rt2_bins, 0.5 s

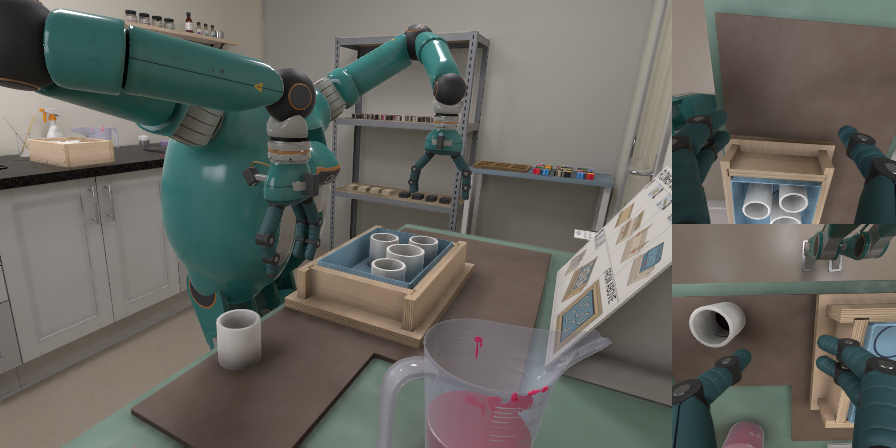R 288 -299 983, -1 1 -100, -1 100 1, 65, tips 0 -42 145, 12 41 147, -12 40 146. L 371 218 1011, 0 -1 -100, 100 0 0, 110, tips 0 64 146, 12 -63 147, -12 -63 147. Base. Camera 631 -789 1214, -46 84 -28, 88 48 3

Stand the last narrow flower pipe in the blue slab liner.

0 118 58 122 128 128 128 122 128 128 128 128 128 128 128 128 128 128 128 128 128 128 128 32 128 128 128 128 128 128 128 128 128 128 128 128
